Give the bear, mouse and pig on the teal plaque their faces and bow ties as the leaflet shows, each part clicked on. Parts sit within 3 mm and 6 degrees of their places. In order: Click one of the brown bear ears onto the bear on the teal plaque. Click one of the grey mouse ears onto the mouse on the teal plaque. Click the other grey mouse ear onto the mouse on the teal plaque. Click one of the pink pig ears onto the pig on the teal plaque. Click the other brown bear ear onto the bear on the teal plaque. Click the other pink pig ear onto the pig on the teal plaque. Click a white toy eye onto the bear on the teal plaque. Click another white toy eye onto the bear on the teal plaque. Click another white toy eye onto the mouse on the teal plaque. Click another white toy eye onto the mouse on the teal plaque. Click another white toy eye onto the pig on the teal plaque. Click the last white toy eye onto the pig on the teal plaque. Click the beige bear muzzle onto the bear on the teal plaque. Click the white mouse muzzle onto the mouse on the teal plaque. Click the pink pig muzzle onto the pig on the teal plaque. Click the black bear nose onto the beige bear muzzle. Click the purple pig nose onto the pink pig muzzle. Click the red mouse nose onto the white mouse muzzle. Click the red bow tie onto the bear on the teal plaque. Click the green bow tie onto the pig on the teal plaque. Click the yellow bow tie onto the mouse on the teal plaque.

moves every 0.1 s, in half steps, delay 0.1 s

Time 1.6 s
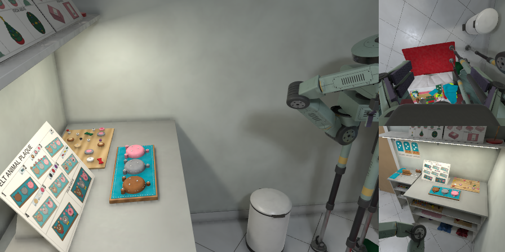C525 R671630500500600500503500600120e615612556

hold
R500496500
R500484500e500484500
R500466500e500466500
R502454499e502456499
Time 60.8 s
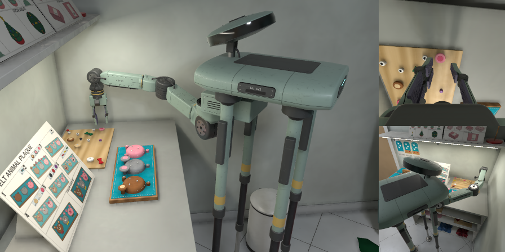C525 R380675625501600499598499517040e468625614

R498506501
hold
hold
R499510498
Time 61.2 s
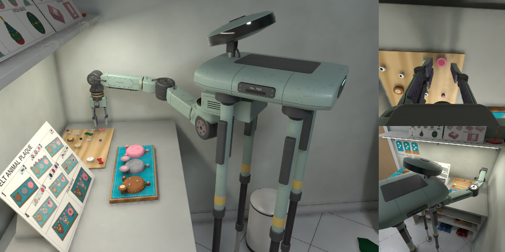C525 R379677626500600500599500515040e469626615

R499520498
R499526498
R500526500
R500520500
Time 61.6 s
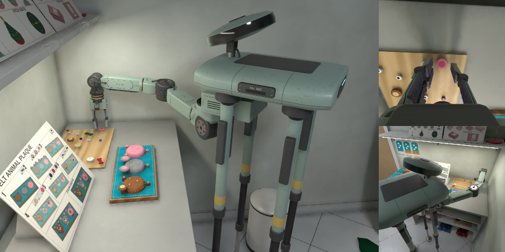C525 R379681625500600500599500516040e469628615

R500516500
hold
hold
R499498498500500500479
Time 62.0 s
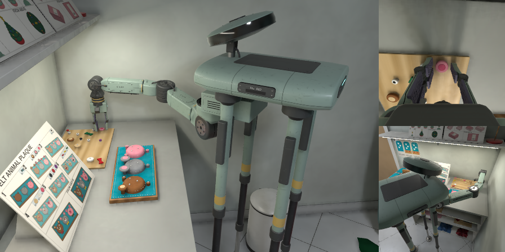C525 R379684625500600500599500516040e469630616

hold
R500500500
hold
hold
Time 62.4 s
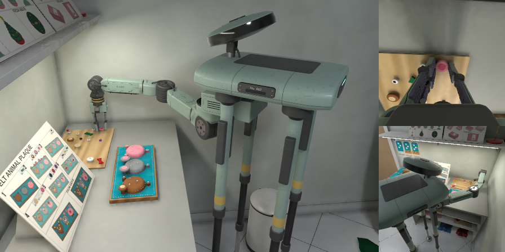C525 R379684625500600500599500516029e469629616

hold
hold
hold
hold
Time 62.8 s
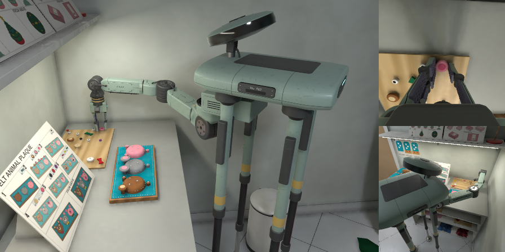C525 R379684625500600500599500516028e469629616

hold
R500490500
R500478500
R502458495
R507442488
R522432467
